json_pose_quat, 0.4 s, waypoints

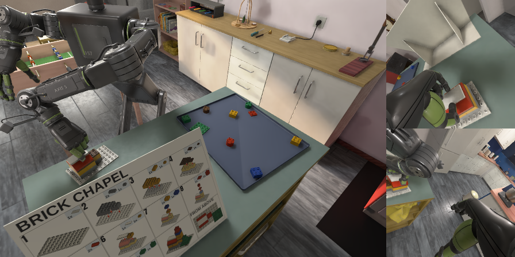R 379 -132 227, 0 0 -100, 100 0 0, 96, tips 15 -12 123, 21 106 124, 4 106 125, -13 107 122, -28 104 102. L 511 115 73, -5 5 -100, -40 -92 -3, 16, tips 16 -26 107, 17 -68 108, 6 -45 63, -10 -43 56, -22 -42 51. Base. Camera 859 588 626, -71 -16 -69, -22 98 1
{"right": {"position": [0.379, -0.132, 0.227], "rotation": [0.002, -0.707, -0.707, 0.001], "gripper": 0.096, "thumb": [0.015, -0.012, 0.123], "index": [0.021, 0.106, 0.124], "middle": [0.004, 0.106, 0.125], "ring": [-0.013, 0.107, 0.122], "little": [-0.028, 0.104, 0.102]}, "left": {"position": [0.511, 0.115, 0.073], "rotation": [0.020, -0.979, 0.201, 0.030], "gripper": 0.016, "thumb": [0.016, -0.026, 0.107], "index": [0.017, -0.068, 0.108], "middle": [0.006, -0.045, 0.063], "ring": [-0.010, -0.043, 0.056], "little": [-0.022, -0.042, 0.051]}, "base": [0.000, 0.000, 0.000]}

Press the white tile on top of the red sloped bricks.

{"right": {"position": [0.379, -0.131, 0.226], "rotation": [0.000, -0.707, -0.707, 0.001]}, "left": {"position": [0.511, 0.116, 0.075], "rotation": [0.023, -0.979, 0.202, 0.031], "gripper": 0.000, "thumb": [0.016, -0.033, 0.104], "index": [0.018, -0.059, 0.105], "little": [-0.021, -0.041, 0.051]}}
